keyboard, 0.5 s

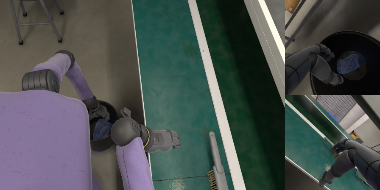R 71 823 288, 0 100 0, 99 0 13, 83, tips 17 -11 104, 26 92 107, 7 92 107. L -214 1499 686, -38 92 1, -92 -38 -9, 60, tips 17 -3 106, 26 -78 106, 7 -78 106. Camera 1767, 2 87 49, 100 -3 0

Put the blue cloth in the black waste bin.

L> r88 s1 q1
